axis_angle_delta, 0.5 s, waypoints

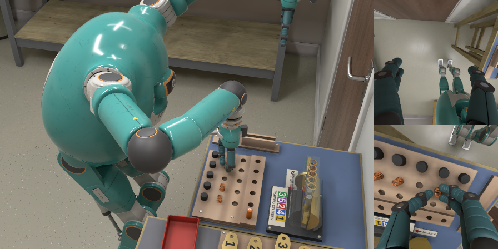R 394 -227 21, 1 -2 -100, -32 95 -2, 11, tips 0 -14 145, 12 14 146, -12 13 146. L 495 223 203, 0 0 -100, 0 -100 0, 126, tips 0 75 145, 12 -74 147, -12 -74 147. Base. Camera 492 -1180 974, -17 74 -65, 98 22 0

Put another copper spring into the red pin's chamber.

right position: 0.0 0.0 -0.4; gripper: 0.0; thumb: 0.0 0.5 -0.1; index: 0.0 -0.4 -0.1; middle: 0.0 -0.5 -0.1
left position: 0.0 0.0 0.0
